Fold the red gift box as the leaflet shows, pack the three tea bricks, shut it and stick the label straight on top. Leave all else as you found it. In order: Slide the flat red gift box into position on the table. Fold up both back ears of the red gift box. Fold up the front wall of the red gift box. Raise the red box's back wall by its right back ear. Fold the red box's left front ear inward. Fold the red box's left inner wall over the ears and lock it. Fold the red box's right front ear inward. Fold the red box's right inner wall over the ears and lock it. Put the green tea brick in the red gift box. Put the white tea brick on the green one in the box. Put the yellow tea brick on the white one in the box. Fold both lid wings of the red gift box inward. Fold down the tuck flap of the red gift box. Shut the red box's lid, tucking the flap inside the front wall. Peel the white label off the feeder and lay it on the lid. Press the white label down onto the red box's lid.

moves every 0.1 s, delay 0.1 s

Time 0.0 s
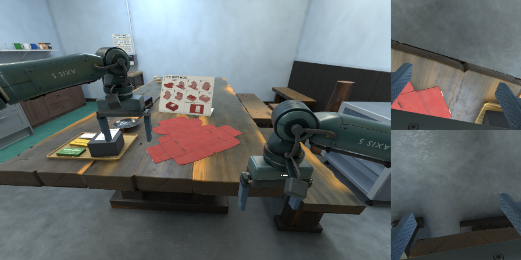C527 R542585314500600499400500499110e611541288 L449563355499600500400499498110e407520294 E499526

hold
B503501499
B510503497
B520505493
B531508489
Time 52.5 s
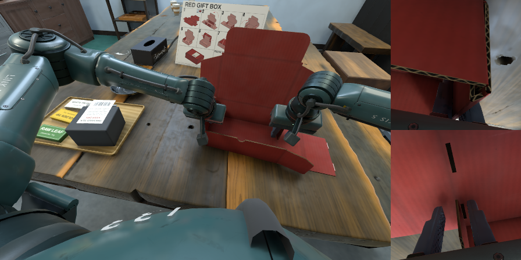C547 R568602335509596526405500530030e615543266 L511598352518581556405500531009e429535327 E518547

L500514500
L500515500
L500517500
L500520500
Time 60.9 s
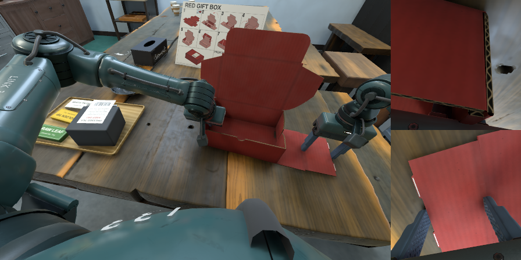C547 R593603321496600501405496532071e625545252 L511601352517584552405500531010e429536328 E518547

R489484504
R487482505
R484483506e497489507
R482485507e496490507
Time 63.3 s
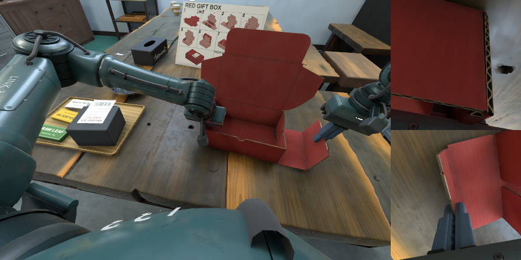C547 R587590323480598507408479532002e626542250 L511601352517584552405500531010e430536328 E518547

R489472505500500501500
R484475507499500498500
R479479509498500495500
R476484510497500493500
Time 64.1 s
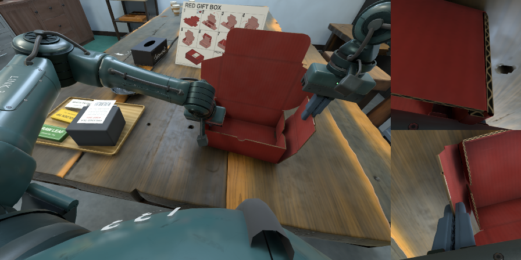C547 R570574329498600501406498533002e613531268 L511601352517584552405500531010e430536328 E518547

R483500507497499494500
R494502504499500498500
hold
hold
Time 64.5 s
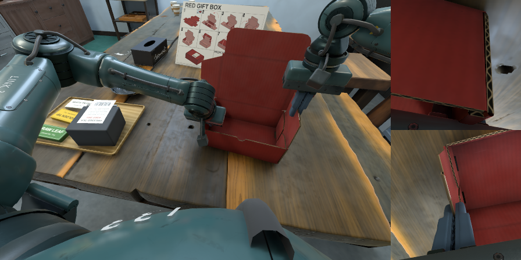C547 R565573330504600499406504533002e609530273 L511601352517584552405500531010e430536328 E518547

R502497502500500502510
R505493502501500503516
R507490502
R510491501501500504500
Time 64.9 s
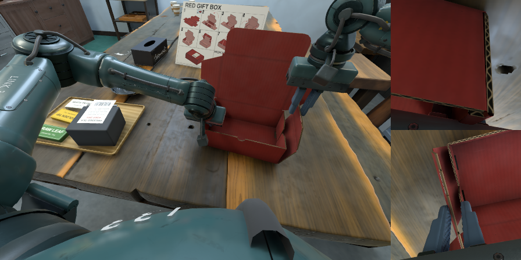C547 R567571330502600500405502532018e610529271 L511601352517584552405500531010e430536328 E518547

R522489496503500512500
R536490490506500522494
R545501487508500526500e540520446
R546515486509499525497
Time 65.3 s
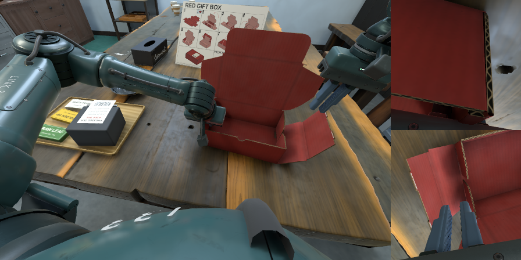C547 R580567326475597508409474531012e623534256 L511601352517584552405500531010e430536328 E518547

R544526487509500525500
R540534489508500526500
R534540491508500526500
R526545493508500524505
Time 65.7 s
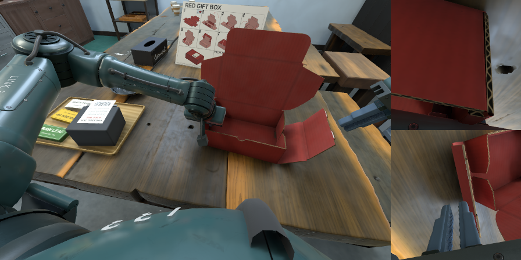C547 R597580320441579520426438525009e631546235 L512601352517584552405500531010e430536328 E518547

R506545502507500519500
R485540511505500514518
R472514515504502508500
R470488514504505502519e501496499
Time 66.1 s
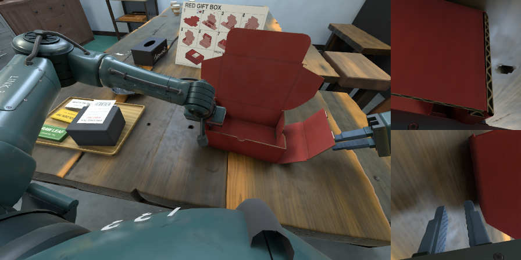C547 R593593322426562527441421520028e630555233 L511601352517584552405500531010e430536328 E518547

R469478512505506498500
R469481512505507496519
R467487513506510495500
R465493514507511495509
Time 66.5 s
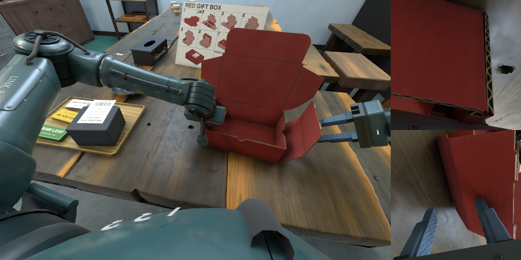C547 R580585327433563540440423520056e631552232 L512601352517584552405500531010e430536328 E518547

R467501512507511494500
R470506512507510493500
R473511513506509492500
R477515513504507491496
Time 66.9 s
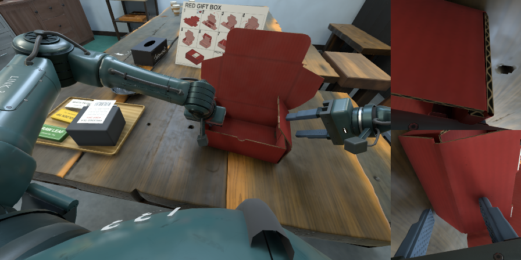C547 R567586332447564556435427522060e631551236 L512601352517584552405500531010e430536328 E518547

R486514509501505488500
R494511504499504485493
R499510502498503482500e495492518
R499510502497503482496e494491520
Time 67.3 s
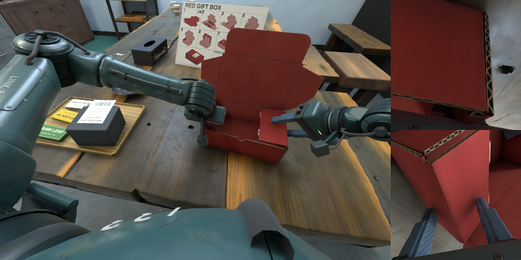C547 R563590334465572560423442525053e628549243 L512601352517584552405500531010e430536328 E518547

R501509502497503482500
R501509502497502482496
R501508502497502482500
R501507502497502482496
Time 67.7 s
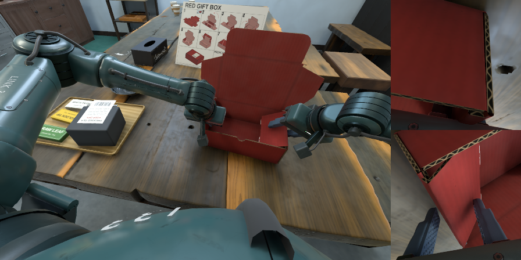C547 R563592334488580558411465530045e625547252 L512601352517584552405500531010e430536328 E518547

R502506502497501482500
R502506502497501482496
R503506501497501482500
R502506501497500483500
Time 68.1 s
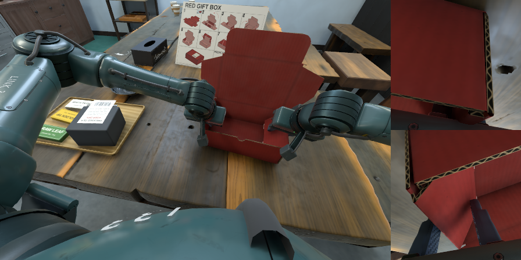C547 R563594334511583556406490532038e619544262 L512601352517584552405500531010e430536328 E518547

R502505501498500489500
hold
hold
R502507501499500500494
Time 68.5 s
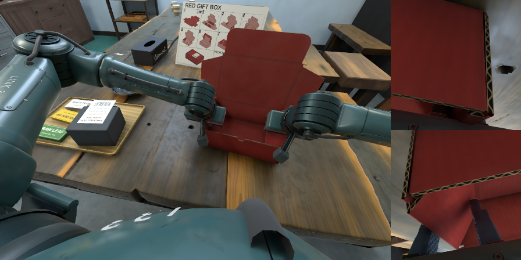C547 R564594334518582555405500532038e617543265 L512601352517584552405500531010e430536328 E518547

R504512501499500500488
R505515500
R505515500500500500484
R507512499
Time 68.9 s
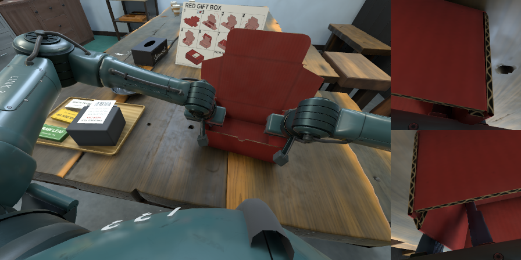C547 R565598333518581555405500532020e618545264 L512601352517584552405500531010e430536328 E518547

R508508499498500500490
R506506500498500500492
R504504500499501499494
R503503501499501499495
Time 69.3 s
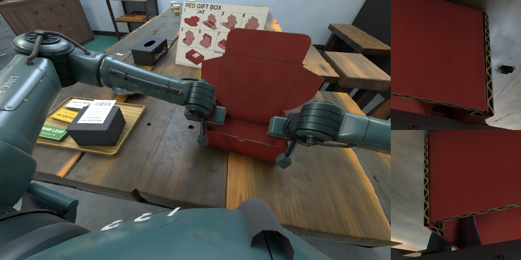C547 R566599333518581555405500532009e619545262 L512601352517584552405500531010e430536328 E518547

R503503501499500500495
R503503501499500500500
hold
hold
